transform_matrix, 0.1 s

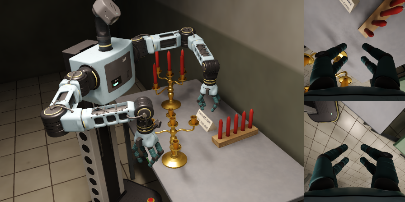R 464 -319 1061, 0 0 -100, 100 -5 0, 28, tips 19 -22 131, 19 22 131, -19 22 131, -19 -22 131. L 481 225 996, -2 -1 -100, 99 14 -2, 34, tips 19 25 131, 19 -25 131, -19 -25 131, -19 25 131. Base. Camera 993 -1059 1828, -48 72 -50, 85 52 -7
right matrix: 0.051 0.999 -0.005 0.464 0.999 -0.051 0.000 -0.319 0.000 -0.005 -1.000 1.061; gripper: 0.028; thumb: 0.019 -0.022 0.131; index: 0.019 0.022 0.131; middle: -0.019 0.022 0.131; ring: -0.019 -0.022 0.131
left matrix: -0.142 0.990 -0.020 0.481 0.990 0.142 -0.009 0.225 -0.006 -0.021 -1.000 0.996; gripper: 0.034; thumb: 0.019 0.025 0.131; index: 0.019 -0.025 0.131; middle: -0.019 -0.025 0.131; ring: -0.019 0.025 0.131
base: 0.000 0.000 0.000

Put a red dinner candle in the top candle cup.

right matrix: 0.051 0.999 -0.005 0.464 0.999 -0.051 0.001 -0.319 0.000 -0.005 -1.000 1.061
left matrix: -0.111 0.994 -0.004 0.531 0.994 0.111 0.000 0.241 0.001 -0.004 -1.000 0.959; ring: -0.019 0.026 0.131
